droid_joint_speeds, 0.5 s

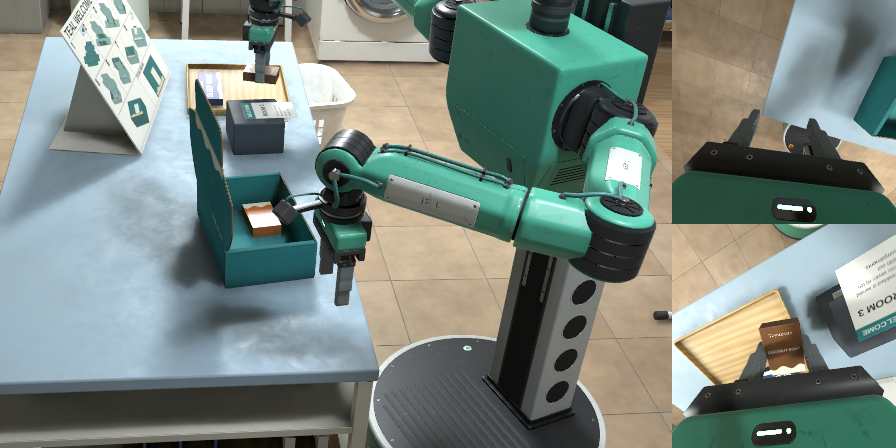R joints 86 101 -82 119 -87 94 53, 375 -547 101, 0 1 -100, 56 83 1, 49. L joints 99 48 -91 95 96 -95 36, 618 281 144, 0 0 -100, -18 -98 0, 70. Torso joints 579. Camera 1211 1299 993, -42 -73 -54, -89 45 8

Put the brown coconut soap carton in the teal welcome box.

[0.04, -0.59, 0.25, 0.16, 0.15, 0.24, -0.15, 0.64, 0.00, 0.00, 0.00, 0.00, 0.00, 0.00, 0.00, 0.36, 0.000]
